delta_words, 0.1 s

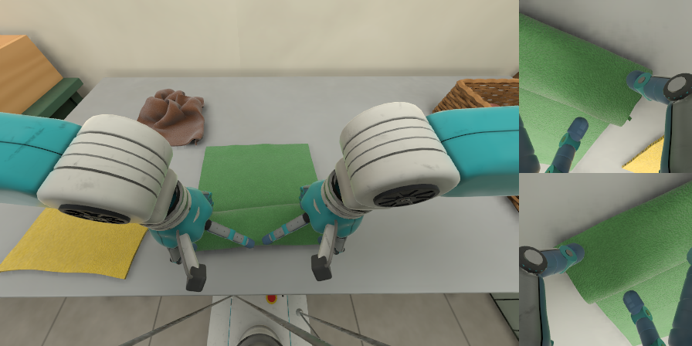R 101 333 126, -4 99 11, -36 -12 92, 53, tips 0 -33 123, 95 0 110, 0 33 124, -93 0 111. L -108 334 114, 3 99 12, -29 13 -95, 52, tips 0 33 123, 96 0 108, 0 -32 124, -95 0 110. Base. Head 0 54. Camera 394, 0 81 58, 100 0 0

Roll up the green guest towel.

R near 3 tipaway 1 ccw 1 open 1t500500500i502500498m500500500r497500497 L near 4 tipaway 1 cw 1 open 1t500500500i500500500m500500500r498500498 B500500500
